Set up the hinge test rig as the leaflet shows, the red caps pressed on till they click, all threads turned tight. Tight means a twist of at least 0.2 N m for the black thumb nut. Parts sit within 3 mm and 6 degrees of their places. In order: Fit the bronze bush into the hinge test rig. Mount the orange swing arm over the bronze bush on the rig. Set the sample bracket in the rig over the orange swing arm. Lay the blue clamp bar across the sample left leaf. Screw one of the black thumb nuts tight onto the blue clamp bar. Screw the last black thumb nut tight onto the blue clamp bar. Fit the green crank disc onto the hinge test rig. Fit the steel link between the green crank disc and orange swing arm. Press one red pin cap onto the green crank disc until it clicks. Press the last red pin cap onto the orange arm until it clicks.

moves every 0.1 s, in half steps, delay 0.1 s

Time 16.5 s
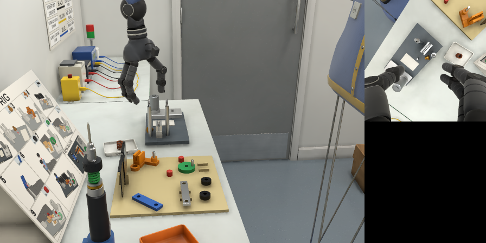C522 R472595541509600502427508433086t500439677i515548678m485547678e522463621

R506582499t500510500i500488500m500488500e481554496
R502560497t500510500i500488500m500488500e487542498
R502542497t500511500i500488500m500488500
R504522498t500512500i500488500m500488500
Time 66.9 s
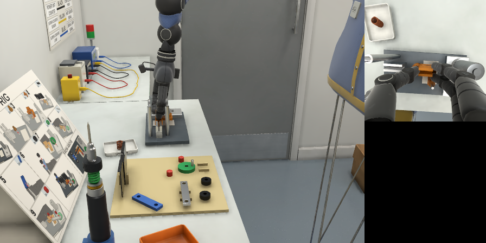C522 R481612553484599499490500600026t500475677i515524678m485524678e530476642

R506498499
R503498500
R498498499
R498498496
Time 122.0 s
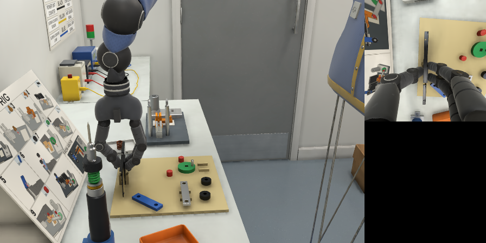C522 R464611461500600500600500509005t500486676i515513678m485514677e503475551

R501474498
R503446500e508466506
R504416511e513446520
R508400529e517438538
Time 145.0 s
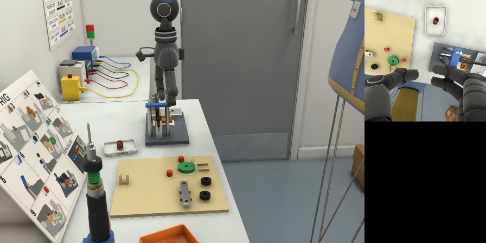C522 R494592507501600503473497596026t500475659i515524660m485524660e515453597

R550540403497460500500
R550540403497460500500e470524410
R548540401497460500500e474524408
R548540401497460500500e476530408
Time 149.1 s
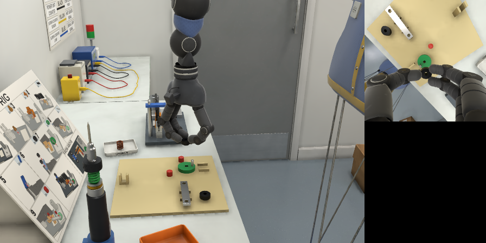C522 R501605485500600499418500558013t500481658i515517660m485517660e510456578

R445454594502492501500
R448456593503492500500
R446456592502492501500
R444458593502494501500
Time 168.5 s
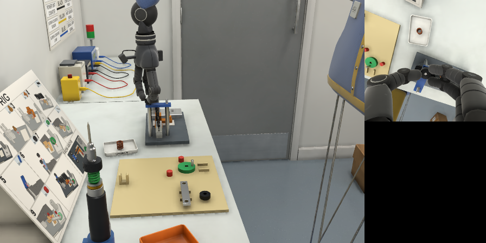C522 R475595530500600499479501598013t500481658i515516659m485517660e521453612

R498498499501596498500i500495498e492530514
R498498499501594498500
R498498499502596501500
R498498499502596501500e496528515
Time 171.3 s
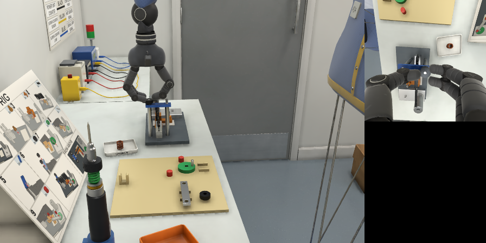C522 R475595531500600500400500493018t500478659i515519660m485519661e518486626

R502498497t500498500
R504498498500496500500t500499500m500502500
R503498500500466500500
R503498500499428502500m500500499e501488496
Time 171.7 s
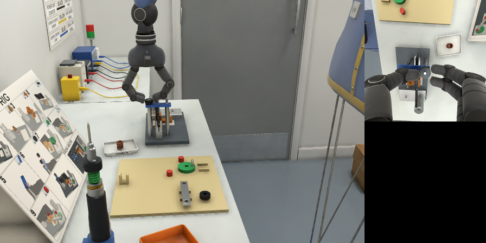C522 R475595531500600500402500482022t500477658i515521660m485522661e518486626

R501498498499410502500
R501496498499406502500
R500498500502404501500e501484496
R500498500502404501500
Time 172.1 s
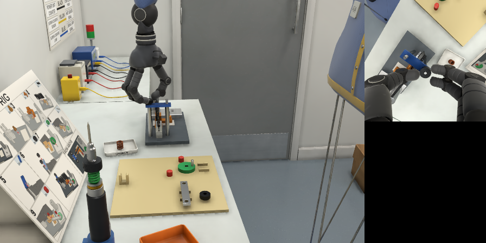C522 R475595531500600500437500422022t500477658i515521660m485522660e518482626

R501496498500404500500e501484496
R501496498499404502500
R501496498499404502500e502482497
R501498498500406500500
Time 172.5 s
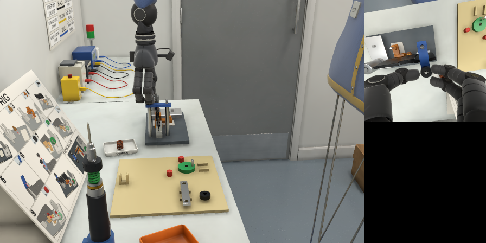C522 R475595531500600499505499400022t500477658i515521660m485522660e519477625

R500496497502404501500
R501498496500406503500e500482493
R501498496499406502500
R501498498500404500500e502480494
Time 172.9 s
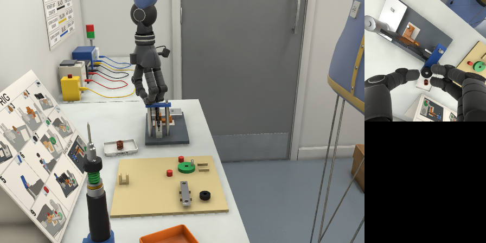C522 R474595531500600500564500423022t500477658i515521660m485522660e519474623

R501496498500406500500
R502496497500404503500e502480491
R502496497499404502500
R502498497500404500500e500482487
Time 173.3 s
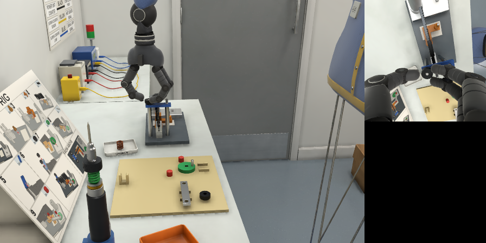C522 R474595531500600500600500495022t500477658i515521660m485522660e519468621

R502498497500404500500
R502496494499406502500e502476487
R502496497499406502500
R504498498499406502500
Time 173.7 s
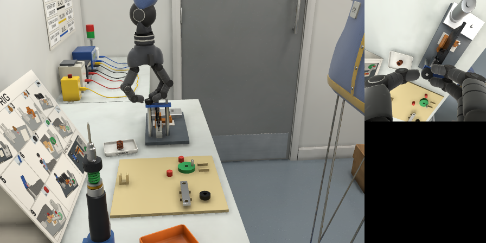C522 R474595530500600500583500555022t500477658i515521660m485522660e520463618

R504498498499404502500e502478487
R505496496500404503500
R502496497500406503500
R504498498500406500500e501480486
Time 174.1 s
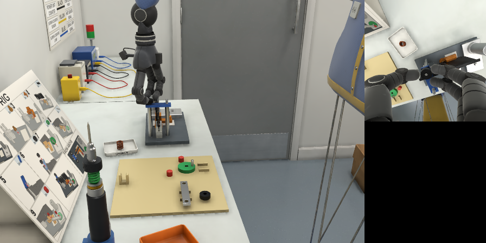C522 R474595530500600500516500599022t500477658i515521660m485522660e521456614

R504498498500404500500
R503496500499404502500e504472481
R504496498499406502500t500504500i500495499m500496500
R506496499500406500500t500505500m500495500
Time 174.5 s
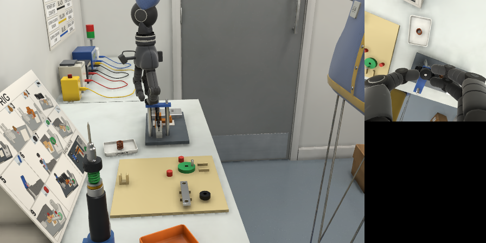C522 R475596530500600500453500588022t500477658i515521660m485521660e521451611

R504498501500406500500i500495500
R503498500500430500500t500498500i500495500m500495500
R503498500500470500500t500499500i500500499m500499500
R501498498t500502499i500499499m500499499
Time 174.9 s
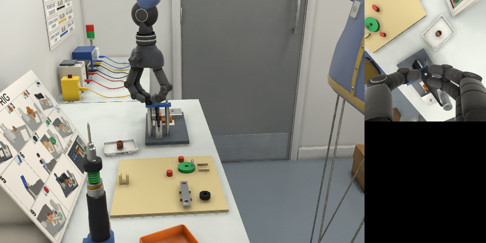C522 R475595531500600500412500548014t500479658i515516660m485516660e522446607

Rm500499499
Rt500504499i500498500m500498499
R501496498500526500500
R500496497500564500500i500497499e495520514
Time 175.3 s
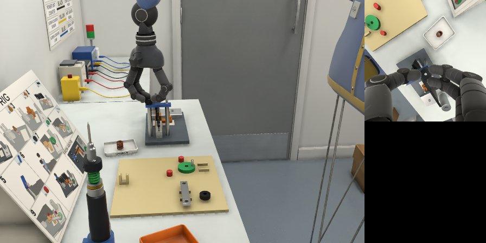C522 R475595531500600500416500554013t500480658i515516660m485516660e522447608

R500498497500588500500t500504498m500496498
R500498497500596500500i500496498
R500498497501598498500t500505498m500495498
R500498497501598498500e493530512
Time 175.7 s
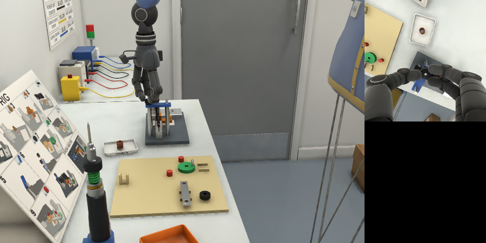C522 R475595530500600499471501596013t500480658i515515660m485517660e521453612

R500498497502594501500
R500498497502594501500m500495497
R498498499501594498500
R498498499501596498500e495530514
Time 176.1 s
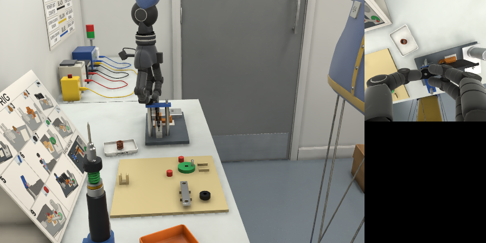C522 R475595530500600500534500594013t500481658i515516660m485517661e521457615

R498498499500596500500
R498498499500596500500e496528515
R498498499500594500500
R498498499501596498500
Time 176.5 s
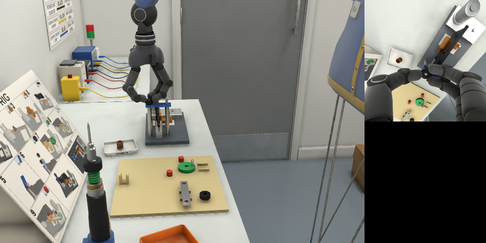C522 R474595531500600499588500547013t500481658i515516660m485517661e520463618

R498498499501596498500i500495497m500493497e496528509
R498496499500594500500
R498498499500594500500
R500498500501596498500m500493496e497524508
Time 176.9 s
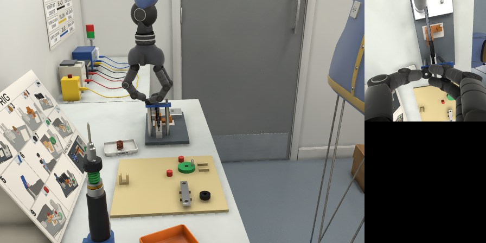C522 R474595531500600499595500468013t500482658i515517660m485518661e519470622

R498498499501596498500i500494496
R498498499500596500500
R498496499500596500500e498524509
R498496499501596498500
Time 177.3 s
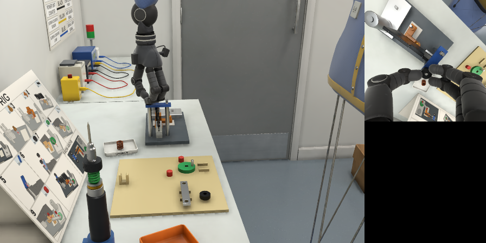C522 R475595531500600499556499417013t500482658i515517660m485518661e519474624

R500496497501596498500
R500496497500594500500e498524506
R498496499500594500500
R498496499500594500500e500520507
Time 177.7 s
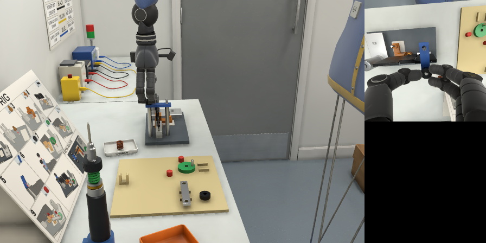C522 R475595531500600500487500401013t500482658i515517660m485517660e519478625

R498498499501598498500
R498496499501596498500e498520503
R498496499500594500500t500503499i500495497m500495497
R498498499500596500500t500502499i500498499m500498499e499520504
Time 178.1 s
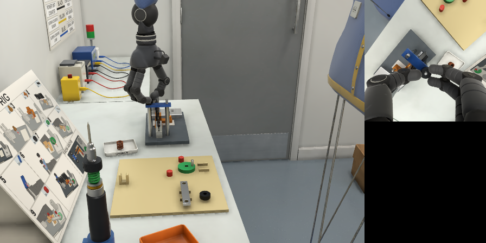C522 R475595531500600500418500443013t500480658i515516660m485516660e518484626

R500498497500596500500t500500499i500501500m500501500
R500498497500578500500t500499499i500503500m500503500
R501498498500538500500t500498500i500505501m500505501
R501498498500510500500t500498500
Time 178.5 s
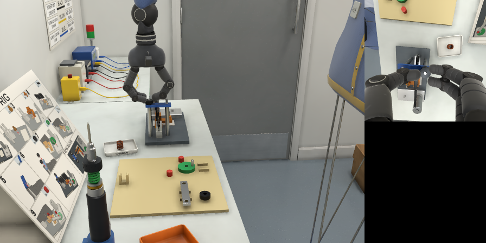C522 R475595531500600500400500493017t500479658i515518660m485518660e518487627

Ri500503500
Ri500501500
R502496497500480500500i500501500m500502500e500494497
R501496498499444502500
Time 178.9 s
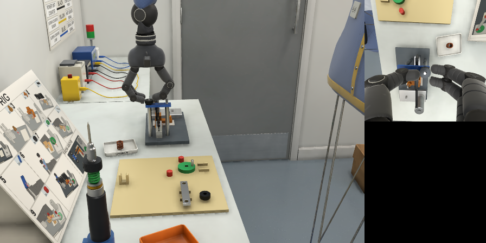C522 R475595531500600500401500487021t500477658i515521660m485521660e518486626

R503496500500416503500m500501500e503484500
R503498500502406501500
R501496498500404500500
R500498500500406500500e501488498
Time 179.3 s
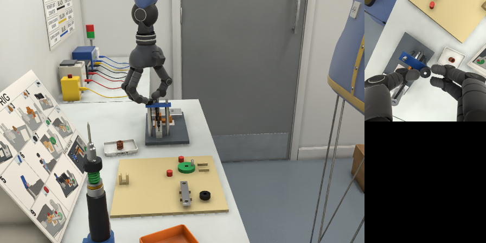C522 R475595531500600500425500434022t500477658i515521660m485522660e518483626

R502498501500406500500
R501496498499406502500e502482497
R500496497499406502500
R501496498502406501500e500482493
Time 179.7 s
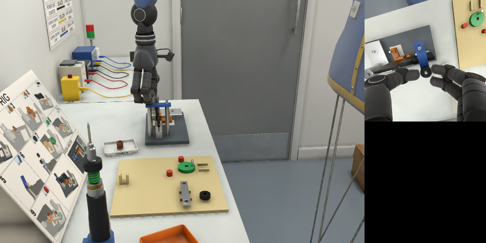C522 R474595531500600499487499401022t500477658i515521660m485522660e519479625

R501498498502406501500
R500496497499406502500e502482494
R502496497499406502500
R502498497500406500500
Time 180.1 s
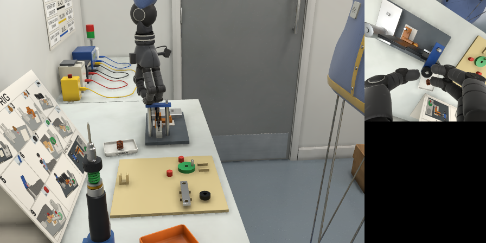C522 R474595531500600500563500423022t500477658i515521660m485522660e519474623

R500498497500406500500e500480490
R500496497499406502500
R502496497500406503500
R502498497500406503500e500480487
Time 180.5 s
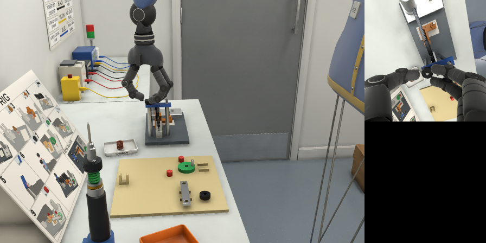C522 R474595531500600500599500484022t500477658i515521660m485522660e519469621

R502498497500408500500
R504496495500406500500
R502496497499406502500e503478490
R504496498499406502500
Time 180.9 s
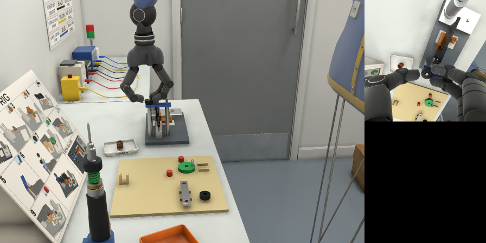C522 R474595531500600500585500553022t500477658i515521660m485522660e520463618

R505498496499404502500
R502498497499404502500e502478484
R502496497500402500500
R504496498502400501500
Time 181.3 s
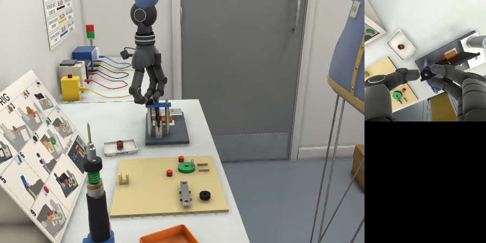C522 R474595530500600500536500593022t500477658i515521660m485522660e520459616

R504498498499402502500
R504498498499402502500e504476485
R504496501499402502500t500503501i500497500m500496500
R504496498500400500500t500505501i500495500m500494500
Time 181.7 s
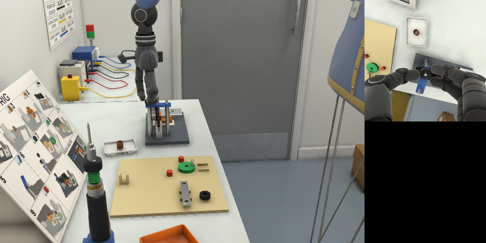C522 R474595530500600500462500592022t500477658i515521660m485522660e521453612

R504498498500402500500i500495500e503474480
R503496500499430502500t500499500i500495500m500494500
R503498500500468500500i500495500m500499499
Ri500495500
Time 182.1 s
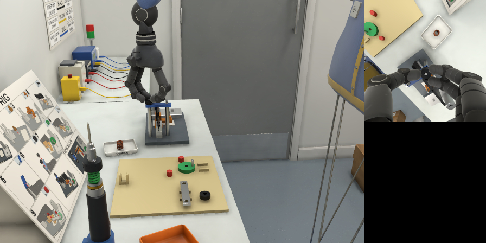C522 R475595530500600500416500554014t500480659i515516660m485516661e522447608

Rt500503498i500498499m500496498
Rt500509495i500494496m500492496
R502496497500526500500t500514492i500490493m500488494e492540527
R502496497500566500500t500515493i500488493m500487494e487586558
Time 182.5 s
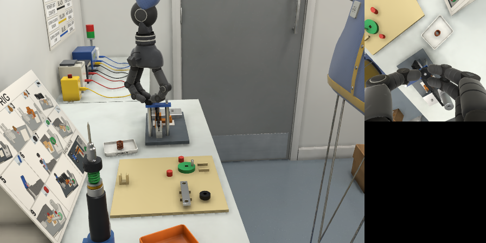C522 R475595530500600500420500560012t500480658i515515661m485516660e522450610

R501496498500588500500m500486493
R500496497500594500500
R498496496502598501500m500486492
R498496496502596501500i500488492
